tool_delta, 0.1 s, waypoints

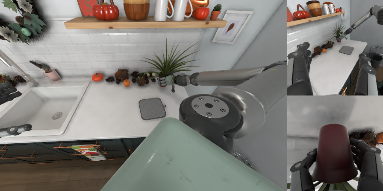R 175 513 657, -33 56 75, -91 2 -42, 82, tips 0 -52 145, 23 44 147, 0 47 147, -23 46 147. L -370 229 160, 69 16 70, 66 26 -71, 126, tips 0 76 145, 23 -74 147, 0 -74 147, -23 -74 147. Camera 1524, 0 74 68, 100 0 0

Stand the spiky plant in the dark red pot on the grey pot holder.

R504519481490501493485t500530497i500482498m500482498r500482498 L500500500500500500500
